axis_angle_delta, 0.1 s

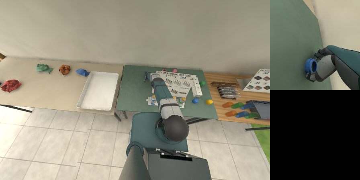R 765 77 19, 22 -32 -92, 83 56 0, 50, tips 15 14 124, 24 79 125, 6 78 125. Base. Camera 4 179 1037, 46 4 -88, 9 -100 0

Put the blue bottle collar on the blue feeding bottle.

position: -1.4 0.5 3.5; rotation: 0.07 -0.13 0.99 0.5; gripper: 3.5; thumb: 0.0 0.5 0.0; index: 0.0 -0.2 0.0; middle: 0.0 -0.3 0.0
base: 0.0 0.0 0.0
